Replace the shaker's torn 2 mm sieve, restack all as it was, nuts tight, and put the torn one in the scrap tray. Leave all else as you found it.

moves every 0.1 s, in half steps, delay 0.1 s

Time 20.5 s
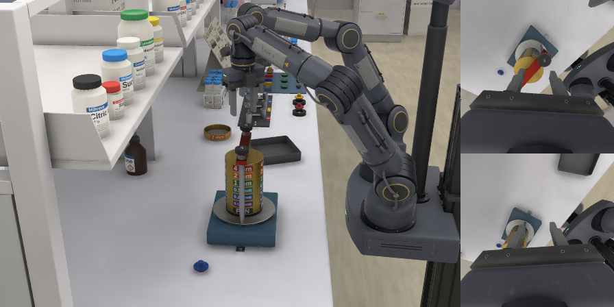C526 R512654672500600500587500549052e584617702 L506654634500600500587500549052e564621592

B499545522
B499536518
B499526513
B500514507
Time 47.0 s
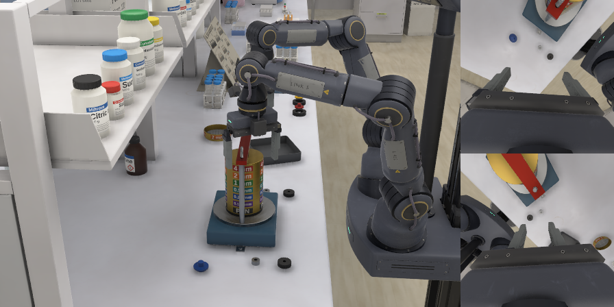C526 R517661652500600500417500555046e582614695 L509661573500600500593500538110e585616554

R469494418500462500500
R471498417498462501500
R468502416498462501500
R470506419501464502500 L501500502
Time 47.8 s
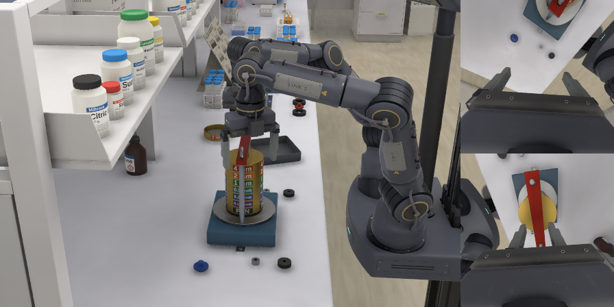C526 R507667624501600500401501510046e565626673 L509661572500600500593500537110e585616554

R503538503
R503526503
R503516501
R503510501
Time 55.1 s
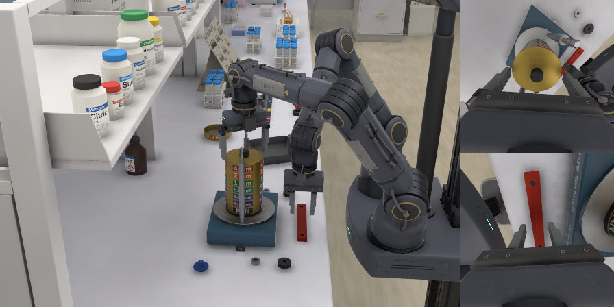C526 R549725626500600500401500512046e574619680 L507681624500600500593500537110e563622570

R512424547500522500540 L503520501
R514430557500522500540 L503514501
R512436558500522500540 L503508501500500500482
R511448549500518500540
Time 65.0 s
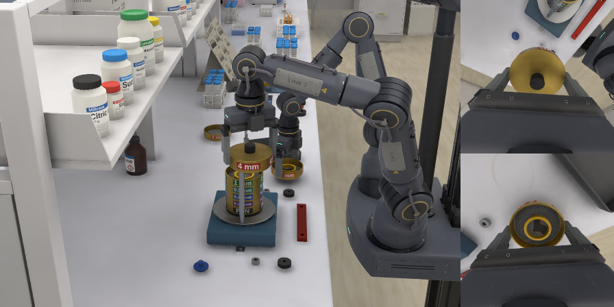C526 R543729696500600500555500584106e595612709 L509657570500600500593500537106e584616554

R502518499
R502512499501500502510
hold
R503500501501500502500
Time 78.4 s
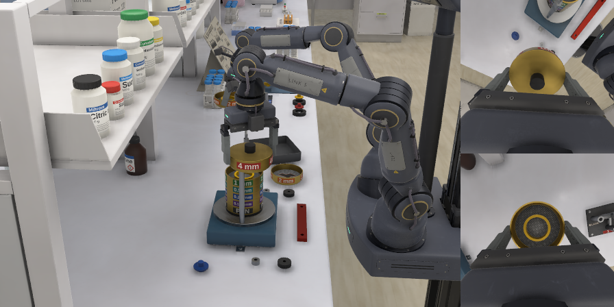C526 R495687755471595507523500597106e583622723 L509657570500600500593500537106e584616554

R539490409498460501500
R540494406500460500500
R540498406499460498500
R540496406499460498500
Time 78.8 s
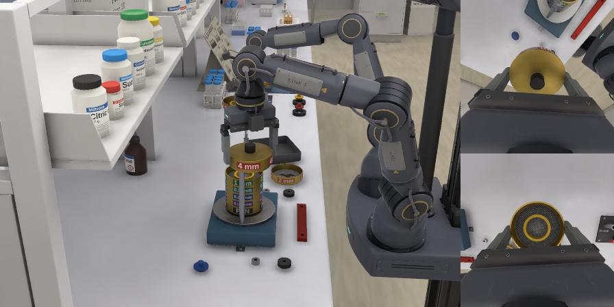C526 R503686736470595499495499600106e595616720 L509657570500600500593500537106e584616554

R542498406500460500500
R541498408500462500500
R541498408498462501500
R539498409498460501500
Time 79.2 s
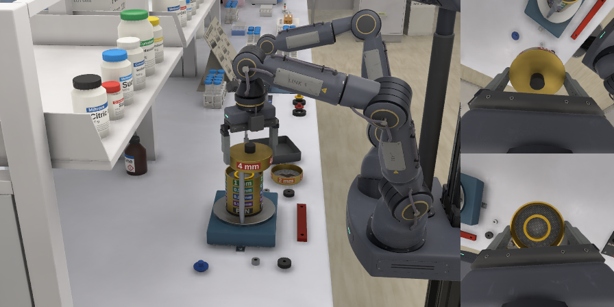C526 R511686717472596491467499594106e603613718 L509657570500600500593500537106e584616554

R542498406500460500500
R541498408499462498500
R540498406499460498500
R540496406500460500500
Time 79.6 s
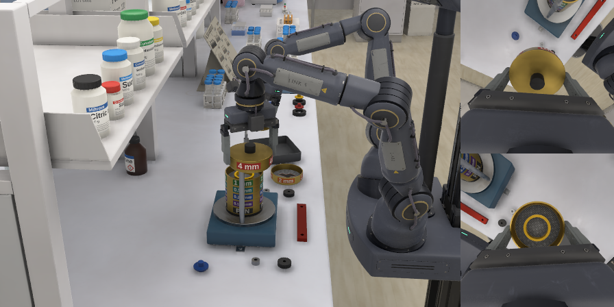C526 R519686698476596483441500581106e609611716 L509657570500600500593500537106e584616554

R543498408500460500500
R543498408498460501500
R541498408498460501500
R541498408500460500500
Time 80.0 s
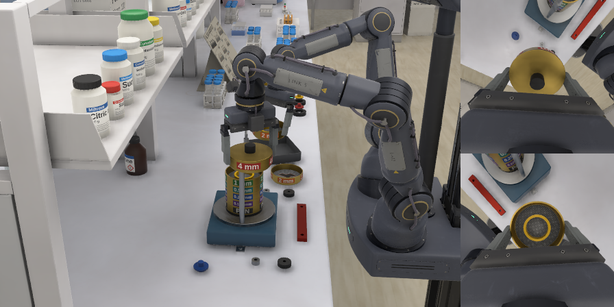C526 R529686676482595476418499558106e611611715 L509657570500600500593500537106e584616554

R538498407499462498500
R535498404499462498500
R528498403500460500500
R519498402500462500500
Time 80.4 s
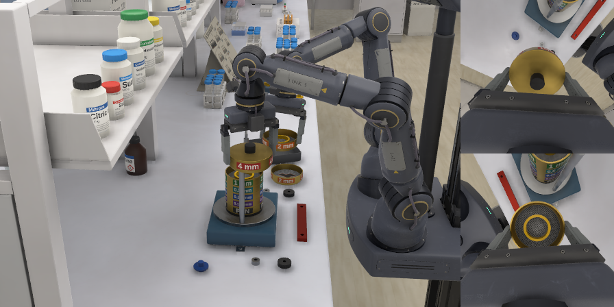C526 R535686659489596473407500536106e607611714 L509657570500600500593500537106e584616554

R509498397498468501500
R499498395498478501500
R484498396498488501500
R467498401
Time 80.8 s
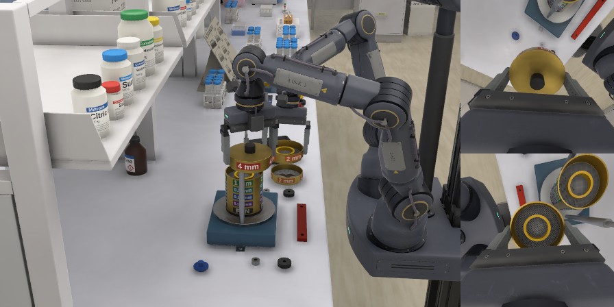C526 R536686637495596471401500517106e595612708 L509657570500600500593500537106e584616554

R438498421
R415498450
R404498480
R410498502
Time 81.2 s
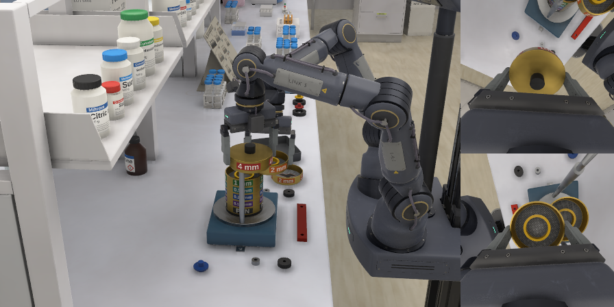C526 R521686622496596471401500515106e579616697 L509657570500600500593500537106e584616554

R426498510
R447498508
R474498506
R493498503
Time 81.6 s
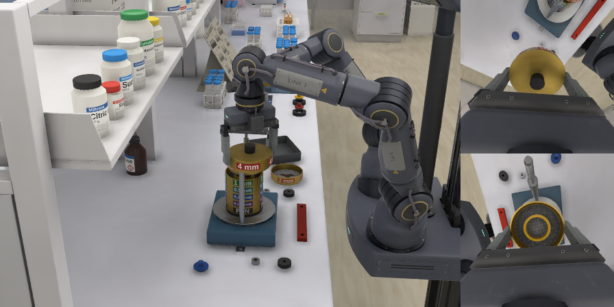C526 R507686623495595471401500516106e569622692 L509657570500600500593500537106e584616554

hold
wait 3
R504496505
hold
hold
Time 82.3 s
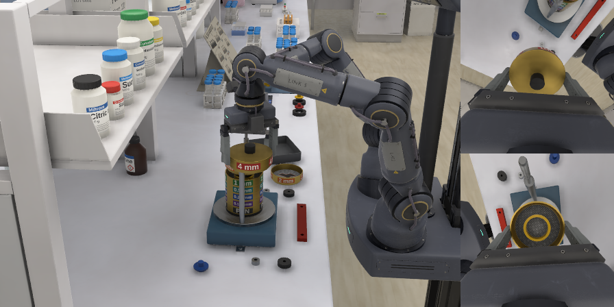C526 R507685623495595471401500516106e568622692 L509657570500600500593500537106e584616554

hold
R501508502
R500516500
R501518502
R501516502
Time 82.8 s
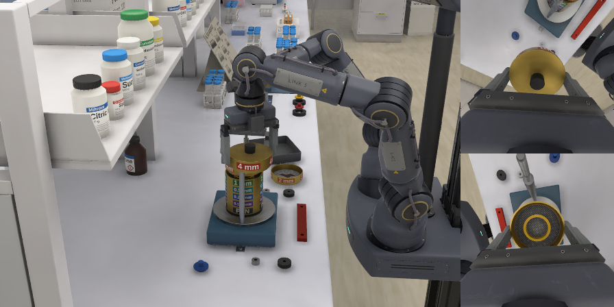C526 R507687623495595471401500516106e568623692 L509657570500600500593500537106e584616554

R501514502
R503510501
hold
hold
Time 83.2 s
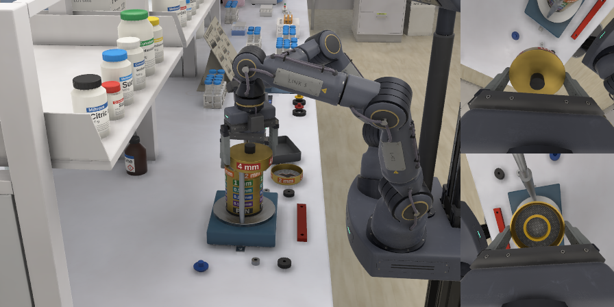C526 R506691623495595471401500516106e567623692 L509657570500600500593500537106e584616554

R503500503500500500510
hold
hold
hold
R503494501
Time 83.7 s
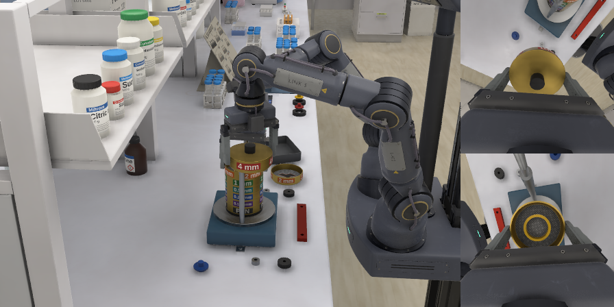C526 R506691623495595471401500516110e567623692 L509657570500600500593500537106e584616554

R503472501
R506448500 L502496506
R532452498 L503496523
R563468496 L502498547
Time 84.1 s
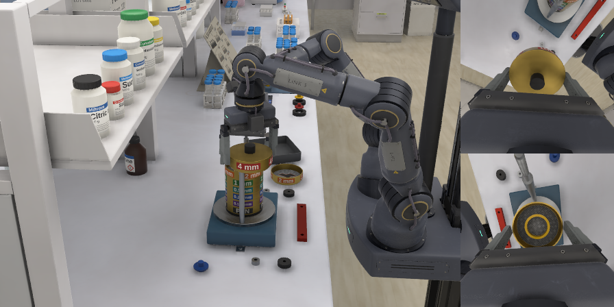C526 R507686623495595471401500516110e568622692 L509657570500600500593500537106e584616554

R590486494 L500498575
R601494494502500499460 L499498593
R606502496506500500460 L497498605
R604512501512498497460 L497496607501500502500
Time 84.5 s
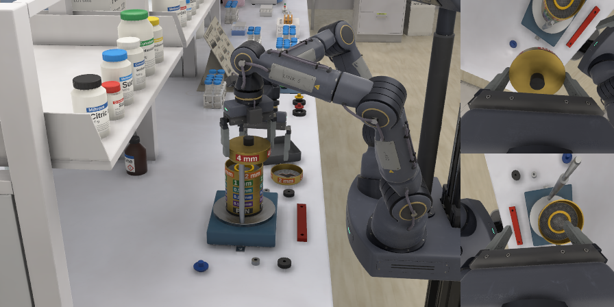C526 R523682622495596471401500516110e579616696 L509657584500600500593500537106e580616557

R602530507516496496500 L497496611
R590548516516496496500 L499498610
R567570516516496498460 L496500609
R547590516516496498469 L497504607
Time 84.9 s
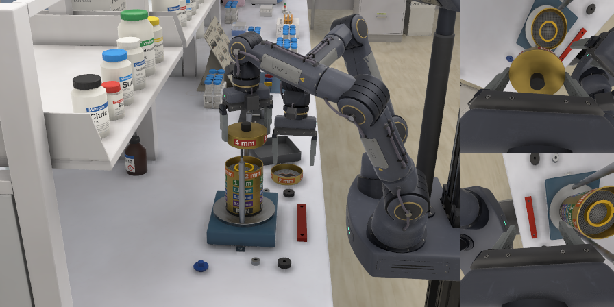C526 R543688623497598480401500514083e588612697 L507657606500600500593500537106e571618565

R523600510514496497500 L499530582
R510602504514496499500 L500562554e475514512
R504600500514496499500 L501586525
R502594499514496499500 L502590506
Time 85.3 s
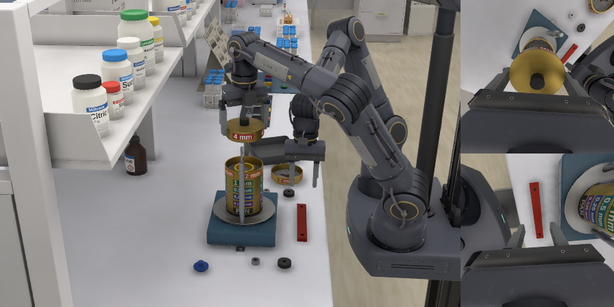C526 R549708625499600491401500511052e583614692 L506663624500600500593500537106e564620572

R503572501511498500500 L504572499
R503554503509498501500 L504552499
R503528503 L503526501
L503508501
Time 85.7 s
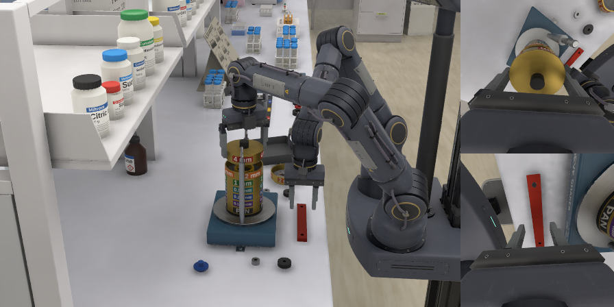C526 R549724625500600500400500509052e575618682 L506680624500600500593500537106e563622570

L503498501
hold
hold
hold
L503502501
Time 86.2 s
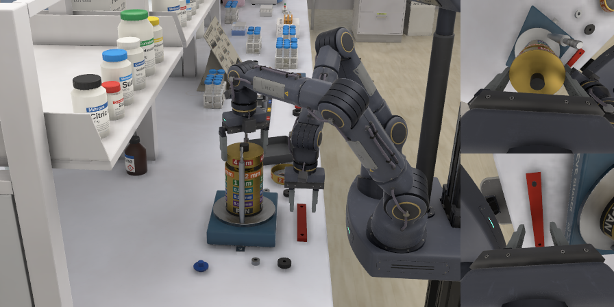C526 R549725625500600500400500509052e574618682 L506681624500600500593500537106e563622570

L503508501
L502514499
L502516499
L503514501
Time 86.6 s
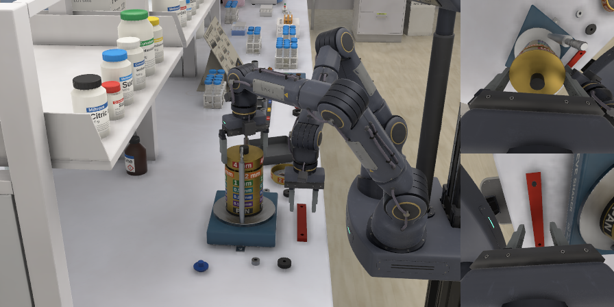C526 R549725625500600500400500509052e574618682 L506683624500600500593500537106e563622569

L503510501
hold
hold
hold
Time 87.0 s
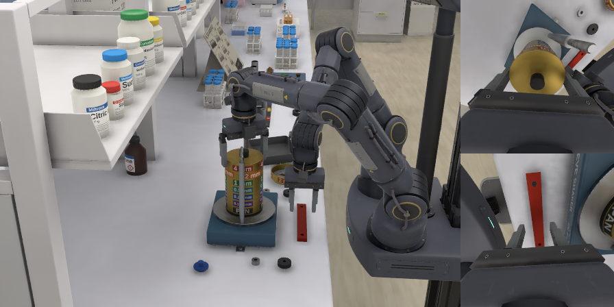C526 R549725625500600500400500509052e574618682 L506685624500600500593500537106e562622569

R500514500 L503498501500500500510
R499532498
R501542497
R502538499
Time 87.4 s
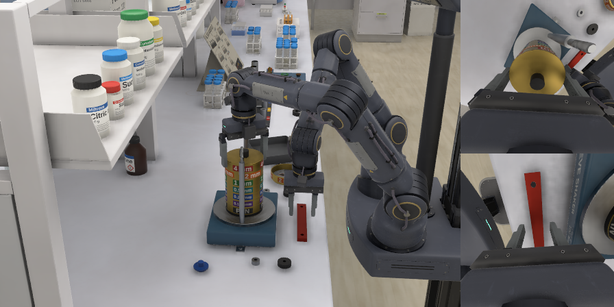C526 R549730625500600500400500509052e573620680 L506685624500600500593500537110e562622569

R503530501
R503522501
hold
L503500501
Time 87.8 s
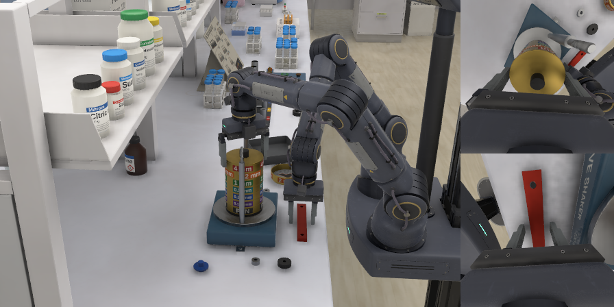C526 R549736625500600500400500509052e570622677 L506685624500600500593500537110e562622569

hold
hold
R501500502500500500463
L503498501
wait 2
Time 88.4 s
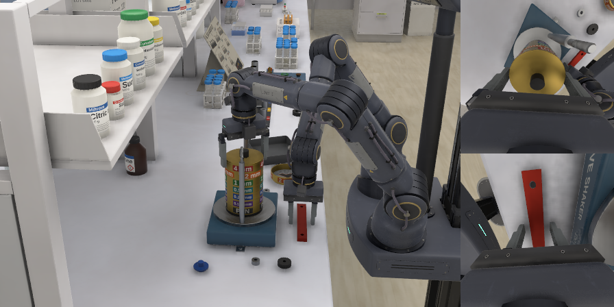C526 R549736625500600500400500509048e570622677 L506686624500600500593500537110e562622569

hold
hold
L503494501
L503470501
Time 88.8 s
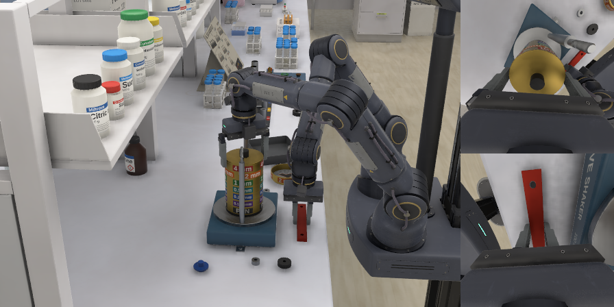C526 R549736625500600500400500509027e570622677 L506685624500600500593500537110e562622569

L503440501
L503416501
R502494499 L503410497
R502476499 L505414481498498501500
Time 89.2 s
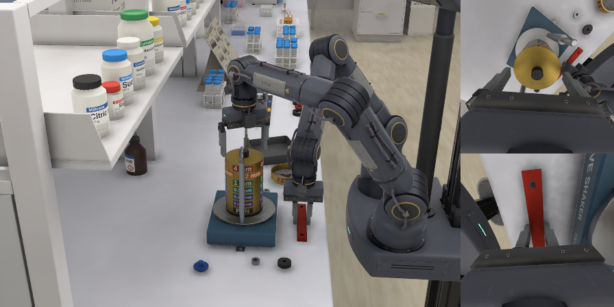C526 R549736625500600500400500509027e570622677 L506675624500600500593500537110e563621570

R502450499 L509428458498494501500
R503422501 L514458428500482500500
R503400501 L515482403500472500460
R503388501 L517496392500468500460
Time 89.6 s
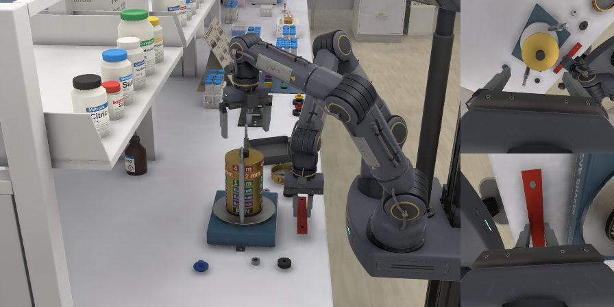C526 R549727625500600500400500509027e574619681 L508661616500600500591500542110e568618569

R502384499 L518500394500468500460
R502384499 L519504396500468500460
R501386502 L516514401499470498460
R499386503 L514536410499468498470
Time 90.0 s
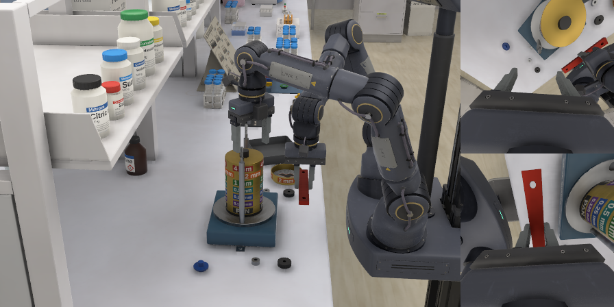C526 R549703625500600500400500509027e583614688 L511661594499600500578500562075e581615560

R496384501 L513560424500468500500
R485388500 L511582448498468501500
R468394500 L508594471498468501500
R444408501 L503600490500468500500
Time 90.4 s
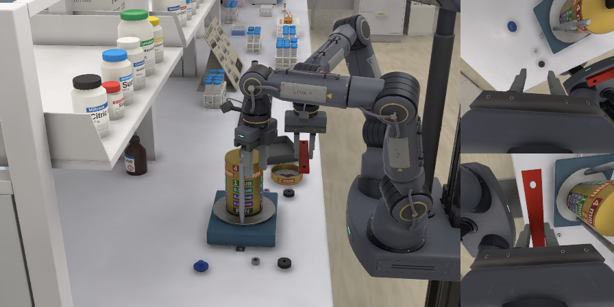C526 R547680625500600500400500509027e588611691 L513673578500600500562500578045e589614556

R426422499 L501602497500468500500e483510490
R409444500500500500500 L503604501500470500500e476512488
R396464499 L503608501500468500500
R390484499 L501606502499468503500
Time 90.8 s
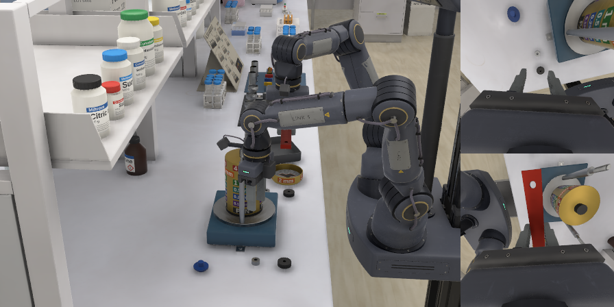C526 R533663624500600500400500509027e581615685 L513694576500600500543500590045e586615554

R396494499 L501602502498470501500
R412498501 L503600503500470500500
R435500500 L503590501501472502500
R464498501 L505572502501478502500
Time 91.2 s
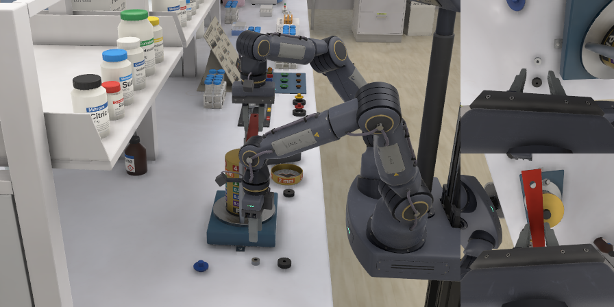C526 R509661624501600500400501509027e565626671 L513719576501600500519500598045e575620553

L503550503500484500500
L503524503
hold
hold
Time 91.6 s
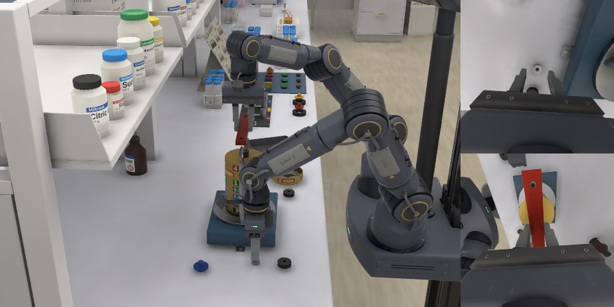C526 R506661624500600500400500509027e564628670 L514729576501600500509500600045e571622554

hold
hold
R503506503
R503514503500502500500
R503518503
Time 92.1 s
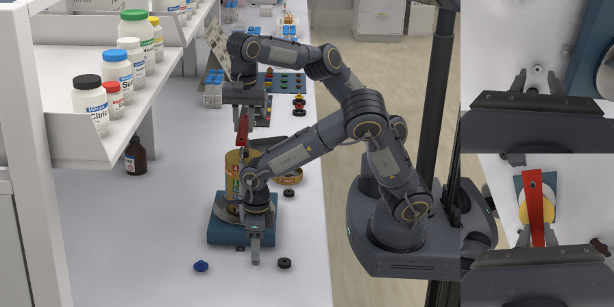C526 R506662624500600500400500509027e564627670 L514729576500600500509500600045e572622553

R503516503
R503512501
R503510503500500500500
hold
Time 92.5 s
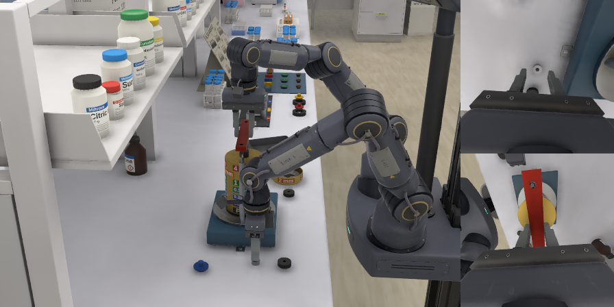C526 R506666624500600500400500509027e565627672 L514728576500600500509500600045e572622553

hold
hold
R501512502502500495500
R500526500507500491500
R500534500
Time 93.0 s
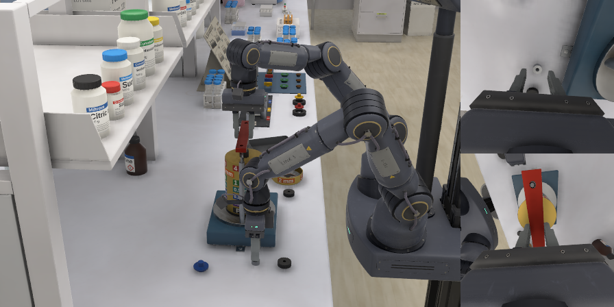C526 R506667624501600501400501510027e564627672 L514728576500600500509500600045e571622553

R501530502
R501524502496500506500
R501516502493500509500
R501510502493500509500
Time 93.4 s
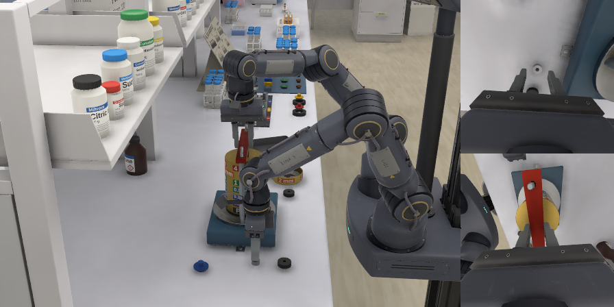C526 R506674624504600503400504509027e563628673 L514729576500600500509500600045e571622554

R503506501
hold
hold
R503500501500500500519
hold
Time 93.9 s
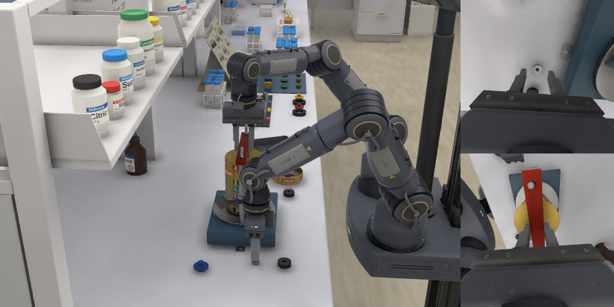C526 R506675624500600500400500509027e565626676 L514729576500600500509500600045e571622553

hold
hold
hold
hold
R503494503
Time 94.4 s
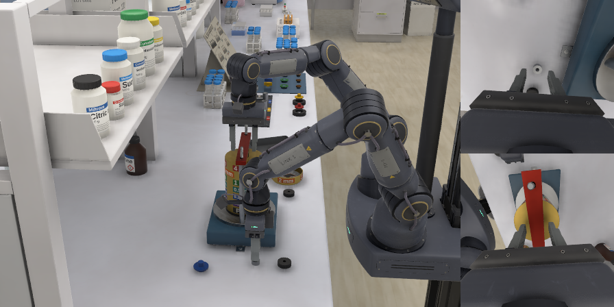C526 R506676624500600500400500509046e564626676 L513729576500600500509500600045e571622553

R503476503
R504452505500504500500
R507434512500516500500
R512430523500528500497
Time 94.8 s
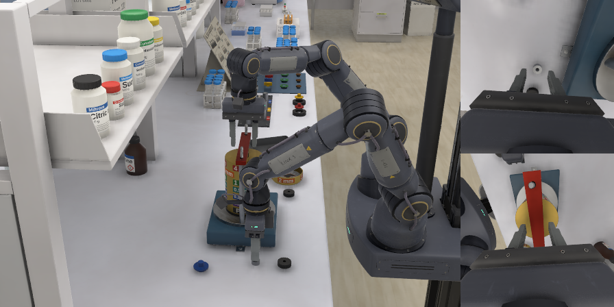C526 R506671624500600500401500510046e565626674 L514729576500600500509500600045e572622553

R521450552500536500500
R532480580500538500500
R538496595500538500500
R540500594500538500500
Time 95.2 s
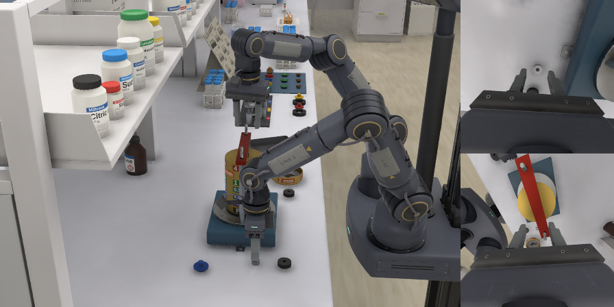C526 R510661633500600500406500533046e570621681 L513729576500600500509500600045e571622554

R540502589500536500500
R538504590500536500500
R538514590500538500500
R537528587499538498500
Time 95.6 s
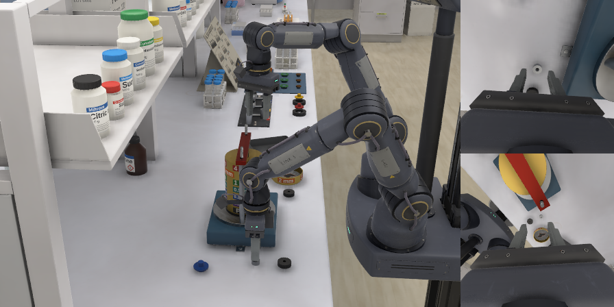C526 R518662652499600500418500557043e583614696 L514729576500600500509500600045e571622553

R531548572499538498500
R525568557500538500500
R517584538500538500500
R512590523500536500500
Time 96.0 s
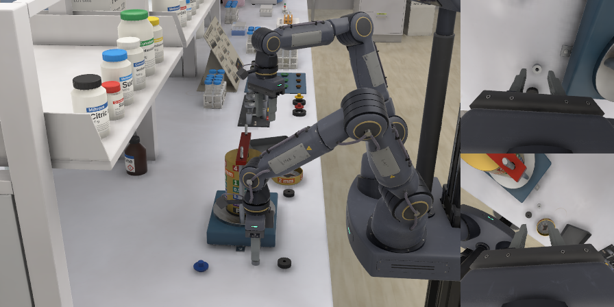C526 R524672668500600500437500578043e593611705 L514728576500600500509500600045e571622553

R506594510502536499500
R503594503502538499500
R502594499500538500500
R503596501498538501500
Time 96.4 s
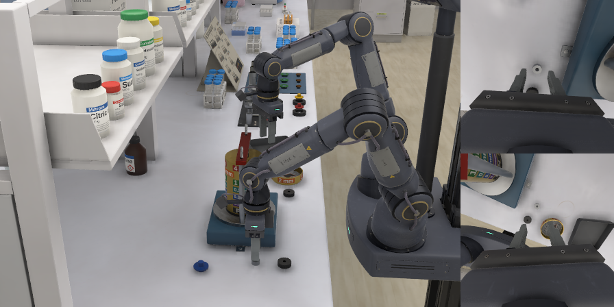C526 R525691671501600500460500592043e592612705 L514728576500600500509500600045e571622554

R503596501501536502500
R503596501501538502500
R502594499500538500500
R503588501498536501500
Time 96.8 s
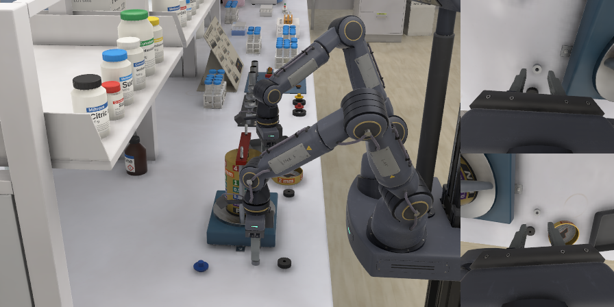C526 R525712671500600500486500599043e585614702 L514728576500600500509500600045e571622553

R503572501500528500500
R503554501501520502500
R502528499501510502500
hold
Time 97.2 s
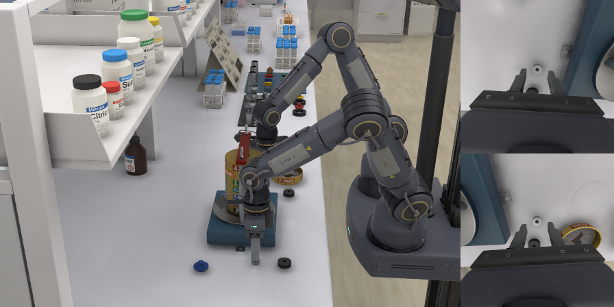C526 R525728671500600500508500600043e577617698 L513729576500600500509500600045e571622553

hold
hold
R501508502 L500510500
R501516502 L500520500
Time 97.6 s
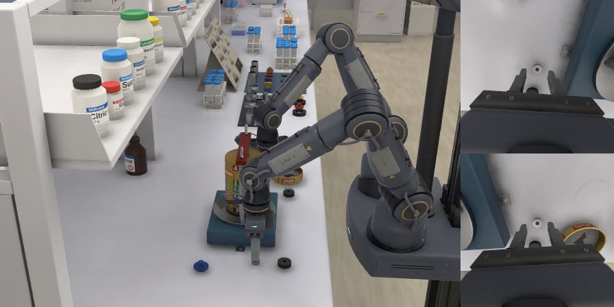C526 R525729671500600500509500600043e576618698 L514729576500600500509500600045e571622553

R503524501 L502526499
R503526501 L503526501
R503524501 L503522501
R501514502 L503514501
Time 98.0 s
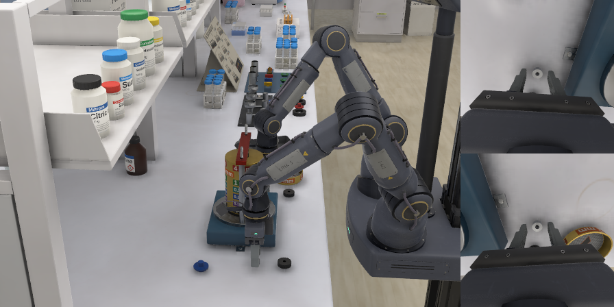C526 R525734671500600500509500600043e574619697 L513734576501600500509500600045e569624553

R503506501 L502506499
hold
hold
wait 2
R500498500498502501469 L501498502501500502468
